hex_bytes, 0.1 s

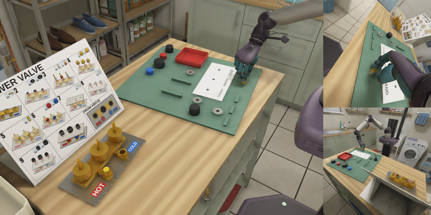R 357 670 1013, 0 100 0, -72 0 -70, 13, tips 15 32 125, 24 60 126, 6 61 125, -10 41 66, -21 39 59. Base. Camera 1577, 0 64 77, 100 0 0

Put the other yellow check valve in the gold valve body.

800800800800800800E187F97EA8017FA81B8018007F1800800800800800800800800800800
